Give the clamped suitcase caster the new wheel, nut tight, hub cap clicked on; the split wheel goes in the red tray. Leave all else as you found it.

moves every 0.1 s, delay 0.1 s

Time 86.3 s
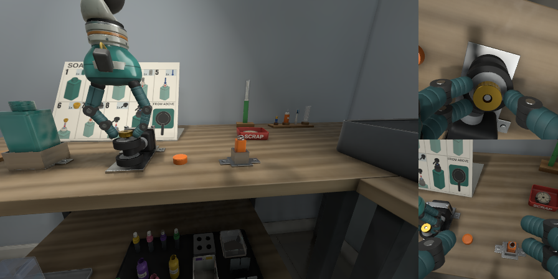C517 R509463308477565573595500530060t500461645i512538646m488539646e587461275 L457517322501600500409501459028t500523645i512478647m488478647e390442296 E524517

L500500500500446499500
L500500500500445499500
L500500500500445499500e501502501
L501500500500446499500
L500500500500446499500
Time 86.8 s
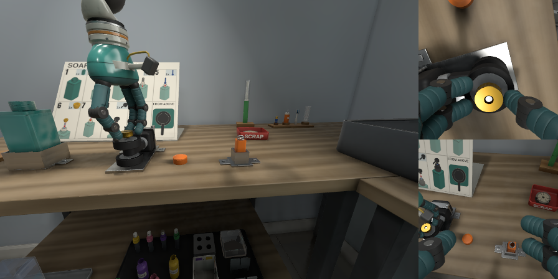C517 R509463308477565573595500530060t500461645i512538646m488539646e587461275 L458517322501600500488501401028t500523645i512478647m488478647e390441296 E524517

L501500500500446499500
L501500500500445499500
L500500500500445499500
L500500500500445499500
L500500500500449499500e500502501
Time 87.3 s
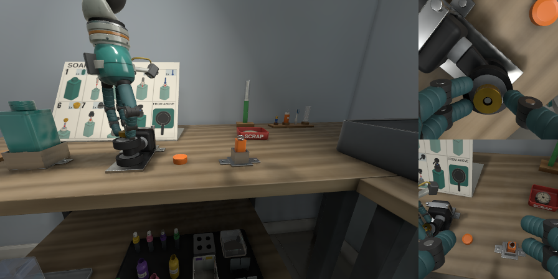C517 R509463308477565573595500530060t500461645i512538646m488539646e587461275 L458517322501600501578500437028t500523645i512478647m488478647e390441296 E524517

L501500501500468499500
hold
hold
hold
L499500499500498500500t500495500i500506499m500505500
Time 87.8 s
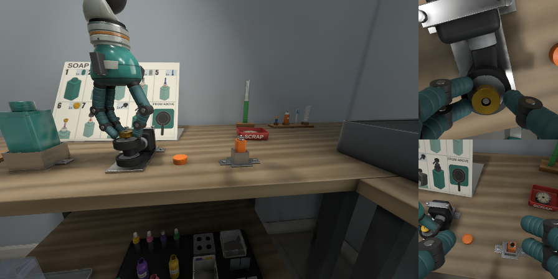C517 R509463308477565573595500530060t500461645i512538646m488539646e587461275 L458517322501600501598499481028t500523645i512478647m488478647e390441296 E524517

L499500498500496500500
L500500498500495500500t500495500i500506500m500505500
L500500499500498500500t500501500i500505500m500505500
L500500500500509500500t500497499i500502499m500502499
L500500499500523501500t500490496i500506497m500507497
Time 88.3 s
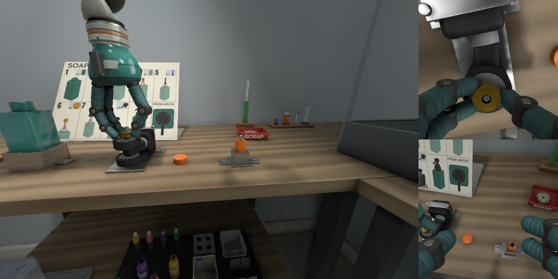C517 R509463308477565573595500530060t500461645i512538646m488539646e587461275 L458517322501600501599499486020t500519646i512483647m488482647e390442296 E524517

L500500499500537501500t500483494i500511496m500510496
L500500500500548501500t500483493i500513495m500512496
L500500500500552501500i500514495m500512496
L499500500500553501500
L499500500500553501500
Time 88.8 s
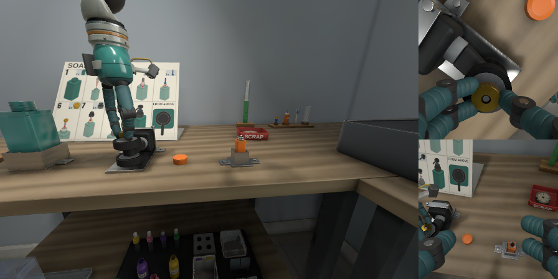C517 R509463308477565573595500530060t500461645i512538646m488539646e587461275 L458518322500600501559500419016t500517645i512483646m488484646e390441296 E524517

L500500500500553501500t500484493
L500500500500553501500e500504501
L500500500500553501500
L500500500500553501500
L500500500500553501500
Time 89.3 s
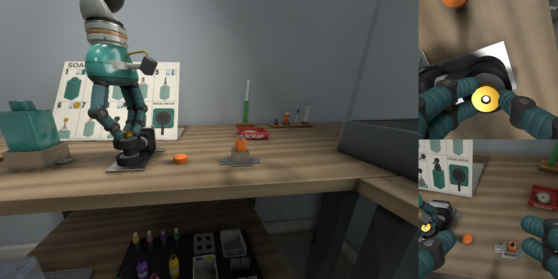C517 R509463308477565573595500530060t500461645i512538646m488539646e587461275 L457517322500600501474501403016t500517645i512484646m488484646e390442296 E524517

L500500500500554501500
L500500500499554501500
L500500500499553501500
L501500500500553501500
L501500500500553501500
